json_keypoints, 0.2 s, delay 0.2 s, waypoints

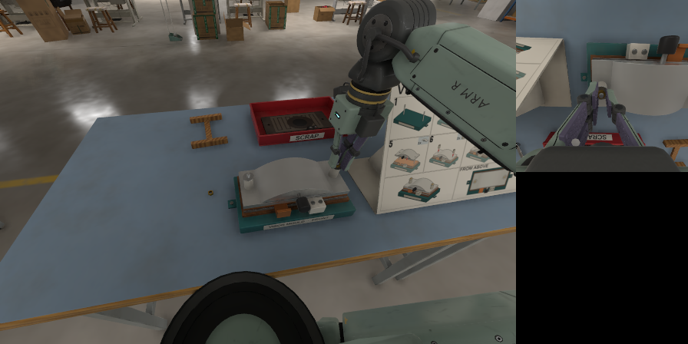R 520 -251 969, 0 0 -100, -2 100 0, 12. Base. Head -10 48. Camera 234 -14 1285, 66 -12 -74, -17 -98 0
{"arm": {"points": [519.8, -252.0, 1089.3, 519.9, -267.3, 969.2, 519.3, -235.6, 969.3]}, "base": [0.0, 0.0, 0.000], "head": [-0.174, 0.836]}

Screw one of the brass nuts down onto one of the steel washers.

{"arm": {"points": [519.7, -252.0, 1089.3, 513.9, -271.6, 969.2, 525.3, -231.3, 969.4]}, "base": [0.4, -0.4, 0.000], "head": [-0.161, 0.833]}
